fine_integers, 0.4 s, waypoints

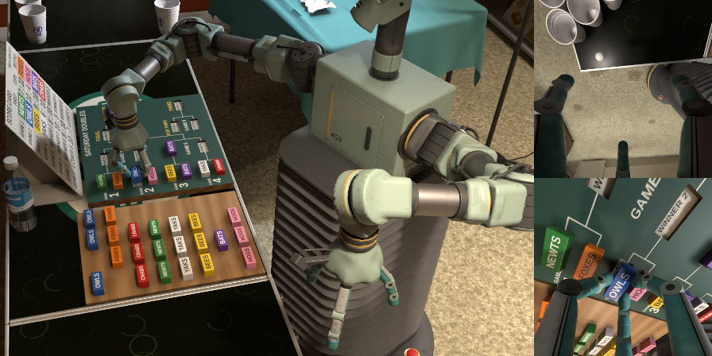R 399 -471 750, -7 11 -99, -91 41 10, 27, tips 0 -25 147, 16 11 145, -16 11 145. L 496 364 1044, 0 0 -100, 0 -100 0, 142, tips 0 82 147, 71 -41 147, -71 -41 147. Base. Camera 1122 836 1928, -52 -57 -63, -76 65 5
39857,-47133,74954,-16929,26369,1947,2678,0,-2458,14662,1632,1141,14514,-1607,1137,14520,49581,36392,104363,-31401,-8,31,14210,0,8200,14657,7108,-4104,14653,-7107,-4107,14653,0,0,0

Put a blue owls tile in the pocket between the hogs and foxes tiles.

39894,-47172,74300,-16863,26235,1803,1209,0,-1801,14426,1401,768,14389,-1372,751,14392,49564,36408,104375,-31405,-9,14,14210,0,8202,14656,7109,-4105,14653,-7108,-4107,14653,4,3,0
